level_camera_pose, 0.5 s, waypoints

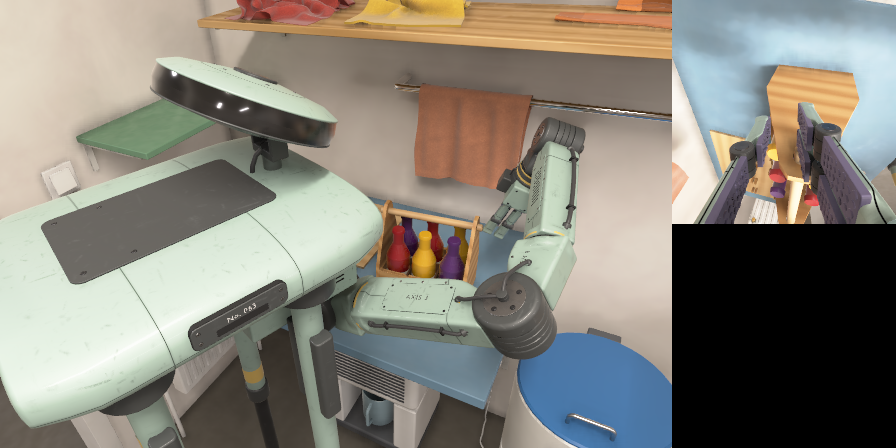R 313 605 873, -23 92 32, -40 21 -89, 24. Base. Camera 817, -4 56 83, 100 6 0
R578651468477592532460521411024 B500500500

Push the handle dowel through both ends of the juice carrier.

R586651464476592532460521411064 B499500500
